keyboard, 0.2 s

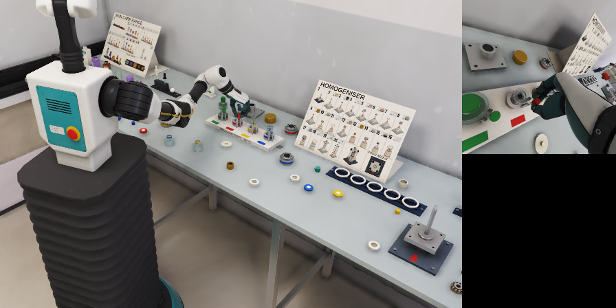R 56 921 1730, 0 100 0, 100 0 10, 9, tips 16 33 125, 24 57 126, 7 57 125, -10 41 62, -21 39 56. Base. Camera 1017, 1 55 84, 100 -2 0

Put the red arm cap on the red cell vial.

> f1 w1 x9 thumb 0 -1 0 middle 0 2 0
